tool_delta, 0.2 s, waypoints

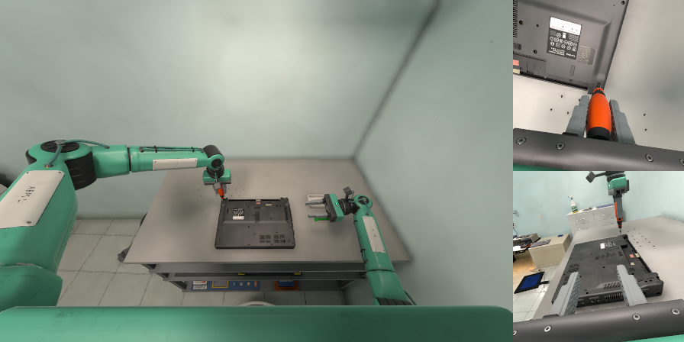R 227 640 390, -99 12 -1, -1 0 100, 50. L -165 633 481, 0 100 0, -100 0 -7, 26. Base. Head 0 46. Camera 759, 0 72 69, 100 0 0

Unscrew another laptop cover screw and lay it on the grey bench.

R500500500 L500500500500500560474 B500500500
